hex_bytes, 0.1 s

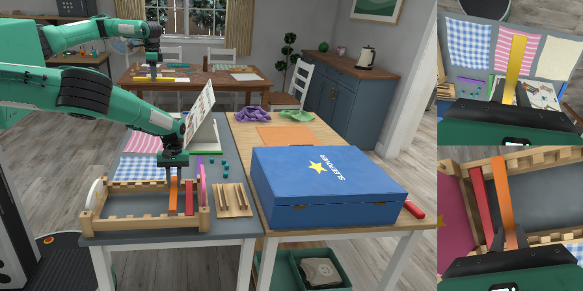R -138 601 826, 2 98 -20, -99 0 -11, 24. L -288 338 1293, 0 100 0, -8 0 100, 24. Base. Camera 688, 2 47 88, 100 -4 0

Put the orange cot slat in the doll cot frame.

7F97FA81A800800800FFF800800800800800800FFC800800800
